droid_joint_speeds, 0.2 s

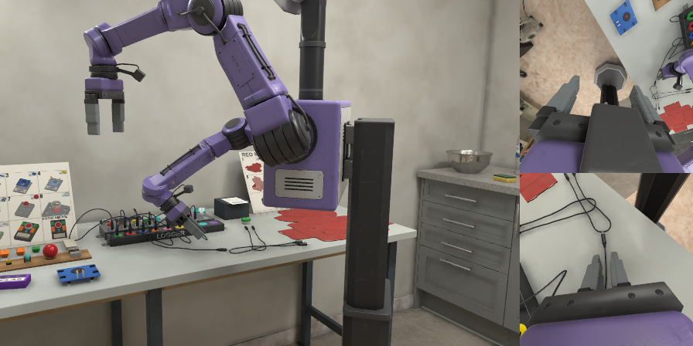R joints 86 22 56 63 -17 -122 62, 442 -213 63, -69 -17 -71, -25 97 0, 19. L joints 156 0 15 79 22 -93 43, 537 151 429, 0 0 -100, 0 -100 0, 94. Torso joints 832. Base. Camera -127 1146 503, 26 -95 -16, -97 -26 1

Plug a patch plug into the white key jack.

[-0.22, -0.26, -0.26, -0.40, 0.58, -0.54, 0.12, 0.80, -0.01, 0.00, 0.00, -0.01, 0.00, 0.00, 0.00, 0.00, 0.000, 0.000, 0.000, 0.00]
